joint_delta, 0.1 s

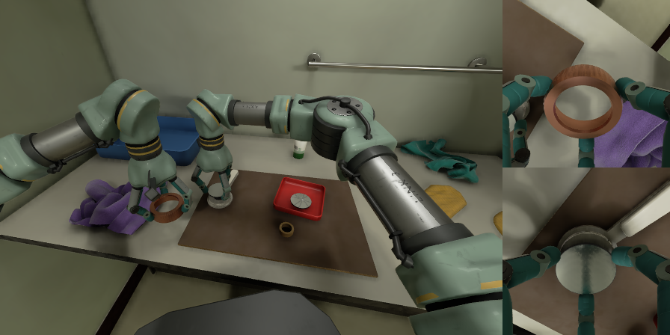R joints 101 8 -101 70 -109 103 -54, 567 -8 885, 0 0 -100, -13 -99 0, 57, tips 0 -37 146, 32 18 146, -31 18 146. L joints 91 28 -73 102 -136 136 154, 481 119 932, -1 0 -100, -66 75 1, 69, tips 0 40 145, 38 -24 146, -37 -21 146. Torso joints 247. Base. Camera 112 -16 1297, 78 -16 -60, -20 -98 0

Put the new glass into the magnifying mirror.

R500503500504500499501485t500505499i493496499m506497499 L500500500500500500500485t500468488i455523478m544524476 B500500500
